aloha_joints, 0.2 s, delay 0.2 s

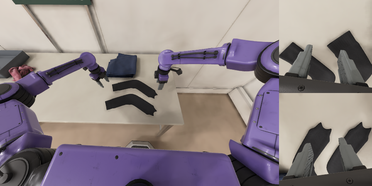R joints 125 20 43 94 -35 -70 -25, 519 -110 980, 0 0 -100, -100 -8 0, 51. L joints 90 55 79 86 -54 -91 -62, 554 290 927, -2 -15 -99, 88 -48 6, 51. Torso joints 783. Base. Head 3 57. Camera 120 4 1485, 54 3 -84, 5 -100 0
[1.577, 0.954, 1.381, 1.501, -0.946, -1.584, -1.090, 0.54, 2.187, 0.345, 0.750, 1.646, -0.603, -1.225, -0.437, 0.54, 0.783, 0.000, 0.000, 0.000, 0.051, 0.999]

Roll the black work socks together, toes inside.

[1.572, 0.845, 1.373, 1.452, -1.005, -1.606, -1.238, 0.50, 2.076, 0.315, 0.795, 1.568, -0.674, -1.220, -0.657, 0.51, 0.783, 0.000, 0.000, 0.000, 0.051, 0.999]
